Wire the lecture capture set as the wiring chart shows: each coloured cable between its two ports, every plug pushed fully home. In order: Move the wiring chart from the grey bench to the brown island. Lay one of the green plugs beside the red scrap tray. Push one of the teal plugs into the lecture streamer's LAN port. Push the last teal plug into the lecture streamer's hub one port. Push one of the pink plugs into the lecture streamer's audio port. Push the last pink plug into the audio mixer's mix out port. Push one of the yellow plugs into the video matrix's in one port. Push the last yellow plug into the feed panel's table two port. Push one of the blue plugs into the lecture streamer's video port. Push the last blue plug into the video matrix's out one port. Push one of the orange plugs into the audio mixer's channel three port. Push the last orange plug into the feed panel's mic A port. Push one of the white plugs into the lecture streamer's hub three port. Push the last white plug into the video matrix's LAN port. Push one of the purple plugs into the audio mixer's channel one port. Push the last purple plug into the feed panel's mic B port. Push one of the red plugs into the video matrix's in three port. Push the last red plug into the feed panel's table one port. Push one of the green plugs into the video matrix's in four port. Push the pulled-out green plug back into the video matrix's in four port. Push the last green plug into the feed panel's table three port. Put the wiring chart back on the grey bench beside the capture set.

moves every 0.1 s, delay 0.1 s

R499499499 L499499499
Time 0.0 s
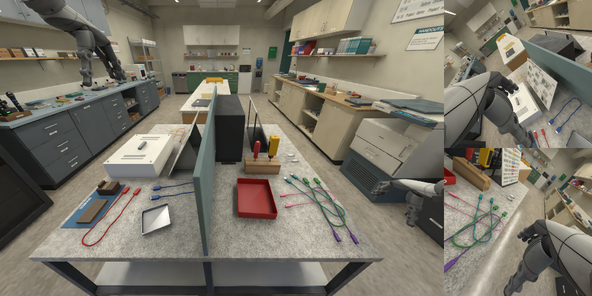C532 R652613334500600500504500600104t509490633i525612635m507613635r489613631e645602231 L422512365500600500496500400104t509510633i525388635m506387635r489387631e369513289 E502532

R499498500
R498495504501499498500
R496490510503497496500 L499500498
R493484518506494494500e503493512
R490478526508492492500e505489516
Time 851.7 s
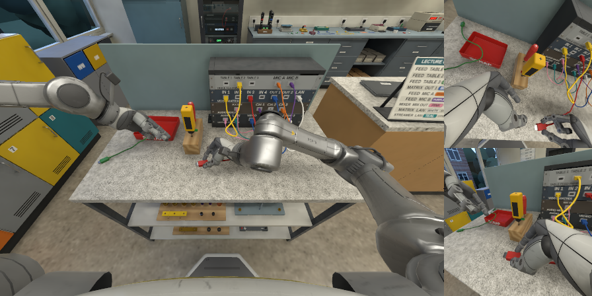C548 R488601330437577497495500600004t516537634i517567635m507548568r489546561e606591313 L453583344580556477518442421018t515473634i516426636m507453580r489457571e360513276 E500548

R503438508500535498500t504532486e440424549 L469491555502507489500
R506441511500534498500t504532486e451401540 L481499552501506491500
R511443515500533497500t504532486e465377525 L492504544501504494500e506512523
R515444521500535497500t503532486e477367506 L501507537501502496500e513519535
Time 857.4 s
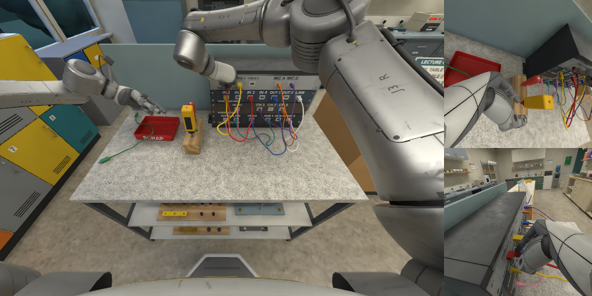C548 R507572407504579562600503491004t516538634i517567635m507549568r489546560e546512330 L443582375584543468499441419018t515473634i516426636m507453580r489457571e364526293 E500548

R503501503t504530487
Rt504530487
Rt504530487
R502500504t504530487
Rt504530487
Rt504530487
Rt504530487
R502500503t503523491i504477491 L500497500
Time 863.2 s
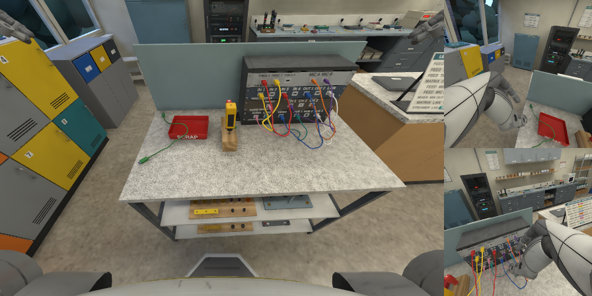C548 R607517347447576537558501581018t515527634i517575635m507547580r489543571e650517235 L396517350553576536556500417018t515473634i516426636m507453580r489457571e351517239 E500548

B493575490
B493575490
B493574491
B494572491
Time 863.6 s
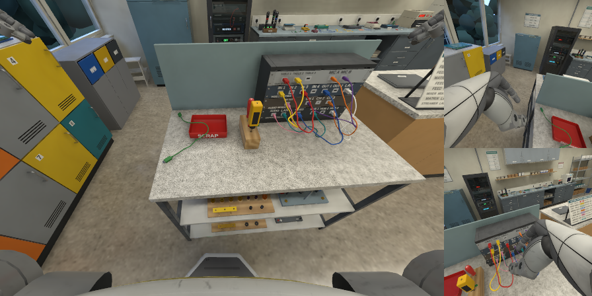C548 R607517348447576537558501581018t515527634i517575635m507547580r489543571e647517235 L396517351554576536556500417018t515473634i516426636m507453580r489457571e347517240 E500548

B494570491
B494567491
B494563492
B494558493
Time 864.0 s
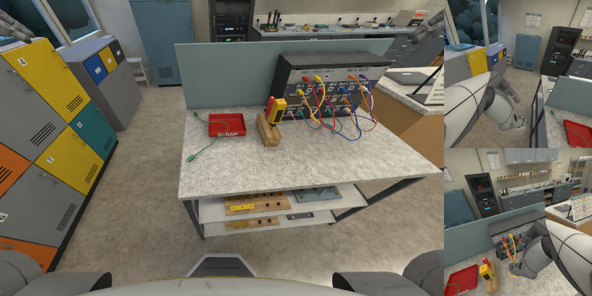C548 R608517348448577537558501581018t515527634i517575635m507547580r489543571e651517235 L396517351554576536556500417018t515473634i516426636m507453580r489457571e351517239 E500548

B494553493
B495547494
B496541495
B497534496
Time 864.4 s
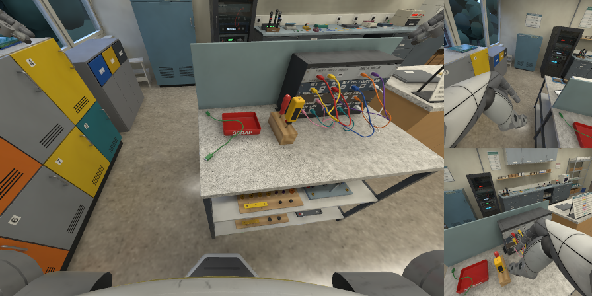C548 R608517347448577537559500581018t515527634i517575635m507547580r489543571e649517235 L396517351554576536556500417018t515473634i516426636m507453580r489457571e350517240 E500548

B498527496
B498520497
B499512498
B499506499
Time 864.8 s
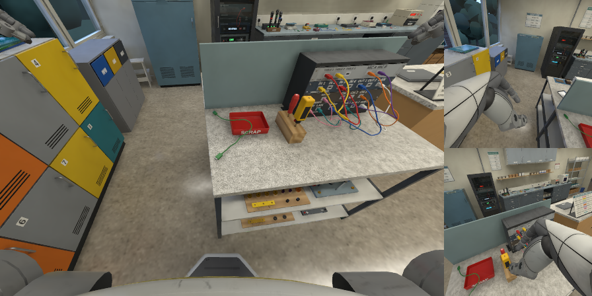C548 R608517348448577537559500581018t515527634i517575635m507547580r489543571e651517235 L397517351554576536556500417018t515473634i516426636m507453580r489457571e352517239 E500548

B500508495
B501517487
B502529477
B503540469
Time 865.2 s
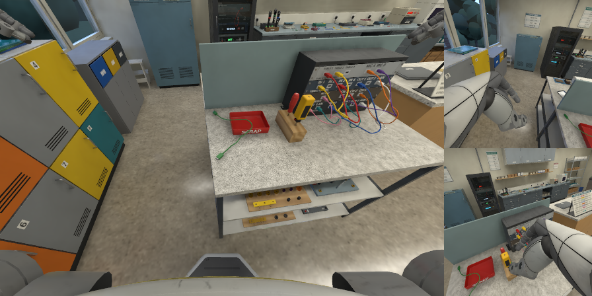C548 R607518348447576537558501581018t515527634i517575635m507547580r489543571e648517236 L396516351553577536556500417018t515473634i516426636m507453580r489457571e349517240 E500548

B504550462
B505557457
B505563452
B506567448
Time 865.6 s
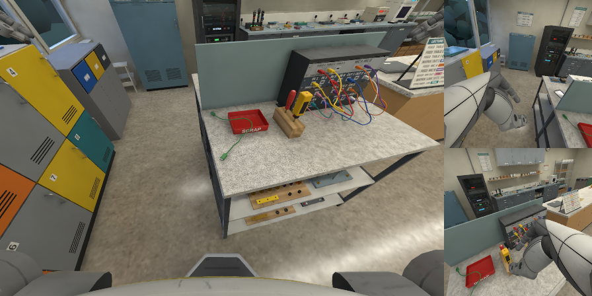C548 R607517348448576537558500581018t515527634i517575635m507547580r489543571e650517236 L396517351554576536556500417018t515473634i516426636m507453580r489457571e351517239 E500548

B506568447
B506567448
B506565450
B506561454
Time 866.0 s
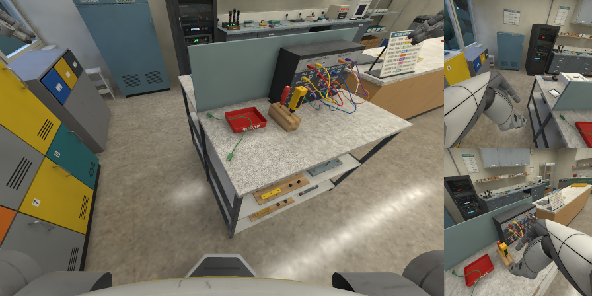C548 R608517348447576537558501581018t515527634i517575635m507547580r489543571e647517233 L396517351554576536556500417018t515473634i516426636m507453580r489457571e348517243 E500548

B504553460
B503544466
R504500498 B502533474
B502522483
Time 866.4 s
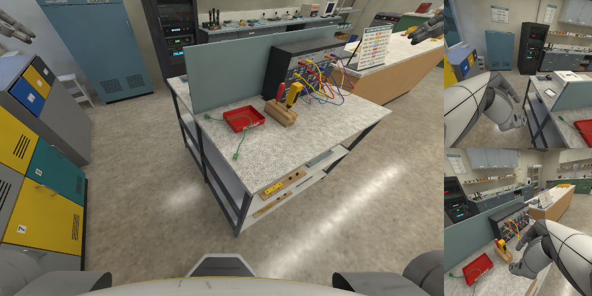C548 R608517347448577537559500581018t515527634i517575635m507547580r489543571e650517234 L397517351554576536556500417018t515473634i516426636m507453580r489457571e351517241 E500548

B501510492
B504506495
B510512491
B519522482
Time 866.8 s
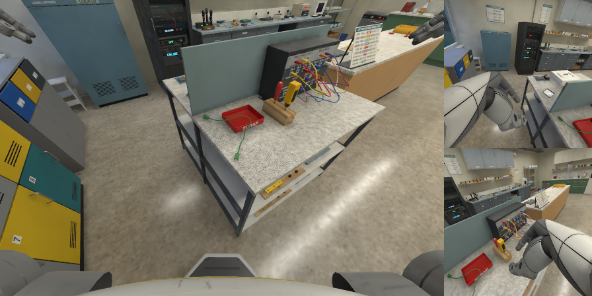C548 R608517347448576537559500581018t515527634i517575635m507547580r489543571e651518236 L397517351554576536556500417018t515473634i516426636m507453580r489457571e351517240 E500548

B527532475
B534539469
B540545465
B543548461
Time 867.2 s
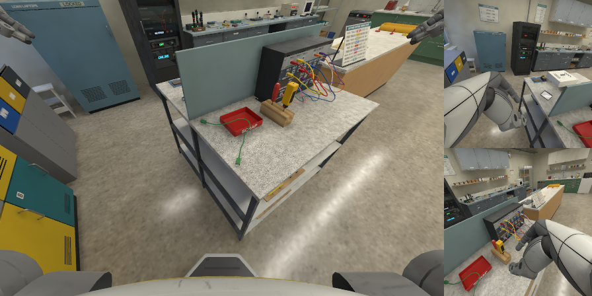C548 R607517348448577537558500581018t515527634i517575635m507547580r489543571e648517237 L396517351554576536556500417018t515473634i516426636m507453580r489457571e349517244 E500548

B544549459
B544549460
B542547462
B537542466
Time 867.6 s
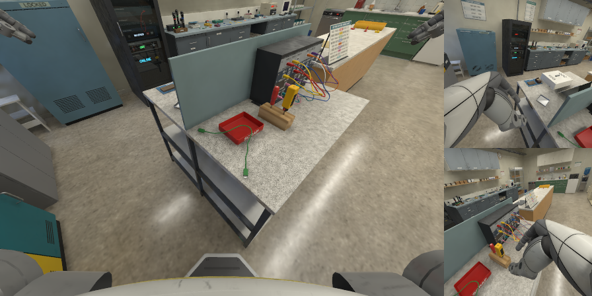C548 R608517348447576537559501581018t515527634i517575635m507547580r489543571e650517235 L396517351554576536556500417018t515473634i516426636m507453580r489457571e351517240 E500548

B530535472
B523527479
B515517486
B507507493
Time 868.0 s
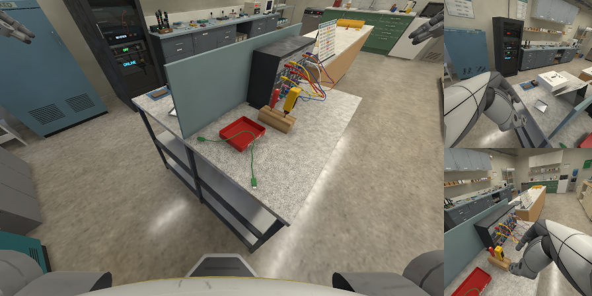C549 R608517347448577537559500581018t515527634i517575635m507547580r489543571e651518234 L397517350554576536556500417018t515473634i516426636m507453580r489457571e352517239 E500548

hold
hold
hold
hold
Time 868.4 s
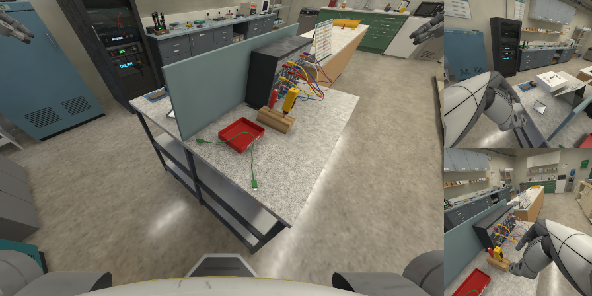C548 R608517347447576537559501581018t515527634i517575635m507547580r489543571e650518235 L396517350554576536556500417018t515473634i516426636m507453580r489457571e351517239 E500548

hold
hold
hold
hold
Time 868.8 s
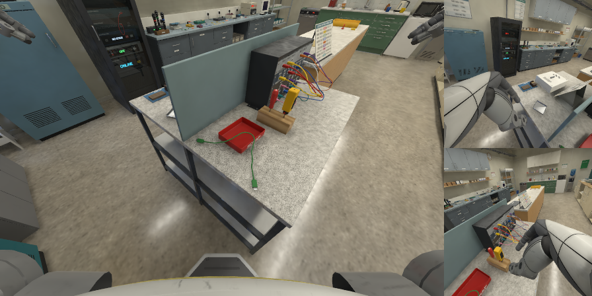C548 R608517348448577537558501581018t515527634i517575635m507547580r489543571e650517235 L396517351554576536556500417018t515473634i516426636m507453580r489457571e351517239 E500548

R487503497500503500500t500498500i500501500
R474509497500508500500
R468517496500519500500
R470522494500529501500
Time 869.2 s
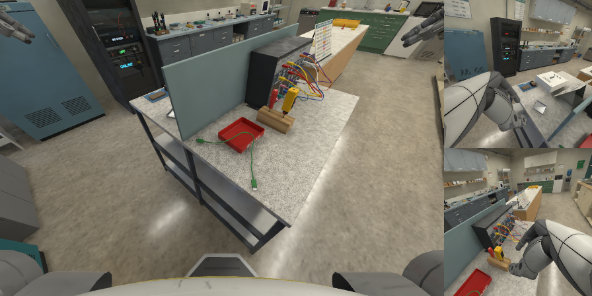C548 R601520347451576542565501576020t514525634i517576635m507547580r489543571e649516238 L396517351554576536556500417018t515473634i516426636m507453580r489457571e351517239 E500548

R473524494501535501500
R474525495502536500500
R474526496501537500500e476465564
R474527497501537500500e464462574
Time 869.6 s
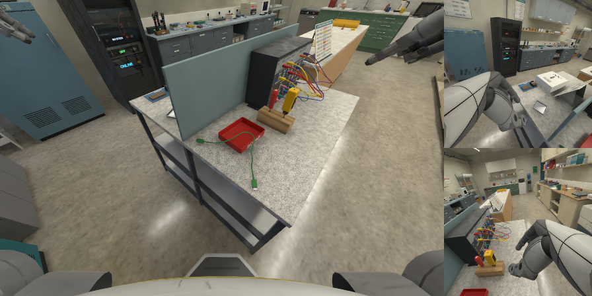C548 R591531346475574562593501537020t514525634i517576635m507547580r489543571e645506256 L396517351554576536556500417018t515473634i516426636m507453580r489457571e351517240 E500548

R474526497501537499500e454464579
R473526497501536499500e443465577
R474527497500536499500e433465570
R475527498500537499500e427468560
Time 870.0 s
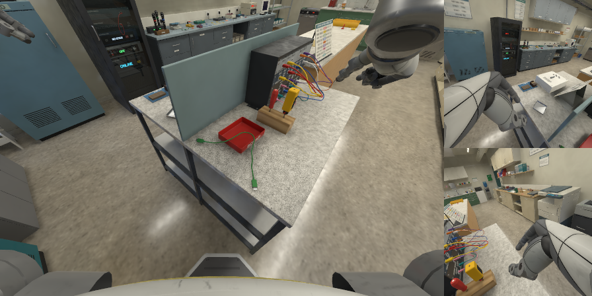C548 R582542346508572568599502486020t514525634i517576635m507547580r489543571e624491286 L396517350553576536556500417018t515473634i516426636m507453580r489457571e351517239 E500548

R476527498500537498500e425475551
R476528498500537499500e426483543
R477528499500537499500e429489536
R478528500500536499500e433495531
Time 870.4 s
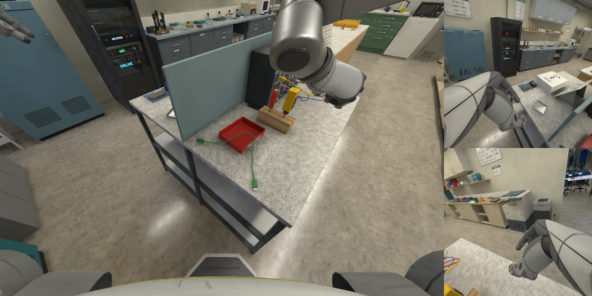C548 R573553345543571556579501438020t514525634i517576635m507547580r489543571e594483304 L396517350554576536556500417018t515473634i516426636m507453580r489457571e352517239 E500548

R479527501500536499500e439503527
R479528501501536500500e453517528
R479528502501536500500e469529530
R481529502500536500500e481536530
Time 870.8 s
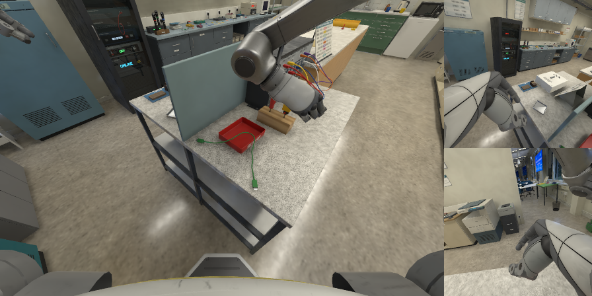C548 R566563345565569532544500410020t514525634i517576635m507547580r489543571e577485313 L397517350554576536556500417018t515473634i516426636m507453580r489457571e352517239 E500548

R482530502500536500500
R482530502500536500500e496544525
R483529502500536500500e502544522
R483530502500536500500
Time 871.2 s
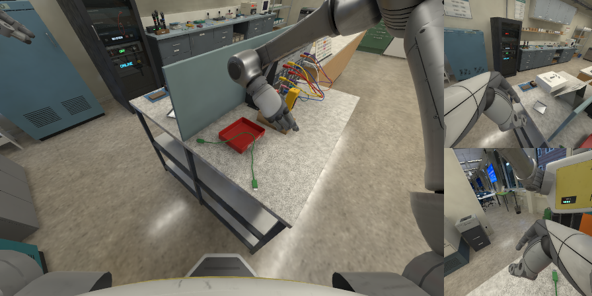C548 R557575344573568495493500400020t514525634i517576635m507547580r489543571e572500324 L397517350554576536556500417018t515473634i516426636m507453580r489457571e352517239 E500548

R485530502500536500500
R486531502500536500500
R487531502500536500500e523541509
R488531501499536500500e530541505
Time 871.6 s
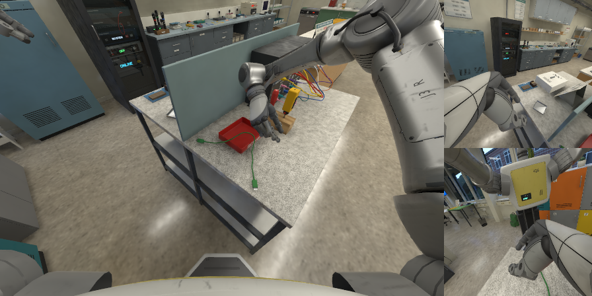C549 R550587344563566459445501417020t514525634i517576635m507547580r489543571e576515330 L397517350554576536556500417018t515473634i516426636m507453580r489457571e352517238 E500548

R490531501499537500500e537540500
R491531501499537500500e538535496
R492532500499537501500
R494533499499537501500e544529487
